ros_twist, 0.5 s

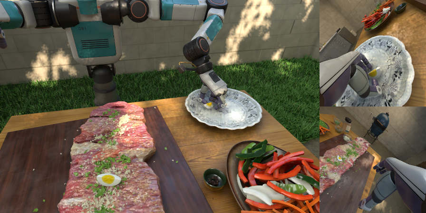R 587 -146 1112, 0 0 -100, 100 0 0, 93, tips 15 -10 122, 21 103 119, 4 105 123, -13 105 119, -28 101 98. L 445 411 805, 0 0 -100, -85 -53 0, 16, tips 17 -23 105, 18 -71 105, 6 -36 87, -8 -32 78, -18 -32 71. Camera 1031 99 1250, -81 16 -57, 20 98 0

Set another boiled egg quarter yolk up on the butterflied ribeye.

right_twist: {linear: {x: 0.000, y: 0.000, z: 0.000}, angular: {x: 0.00, y: 0.00, z: 0.00}}
right_gripper: {position: 0.093}
right_thumb: {thumb_x: 0.000, thumb_y: 0.000, thumb_z: 0.000}
right_index: {index_x: 0.000, index_y: 0.000, index_z: 0.000}
right_middle: {middle_x: 0.000, middle_y: 0.000, middle_z: 0.000}
right_ring: {ring_x: 0.000, ring_y: 0.000, ring_z: 0.000}
right_little: {little_x: 0.000, little_y: 0.000, little_z: 0.000}
left_twist: {linear: {x: 0.002, y: -0.005, z: -0.002}, angular: {x: 0.00, y: 0.00, z: 0.00}}
left_gripper: {position: 0.007}
left_thumb: {thumb_x: 0.002, thumb_y: -0.015, thumb_z: -0.001}
left_index: {index_x: 0.002, index_y: 0.015, index_z: -0.002}
left_middle: {middle_x: 0.000, middle_y: 0.000, middle_z: 0.000}
left_ring: {ring_x: 0.000, ring_y: 0.000, ring_z: 0.000}
left_little: {little_x: 0.000, little_y: 0.000, little_z: 0.000}
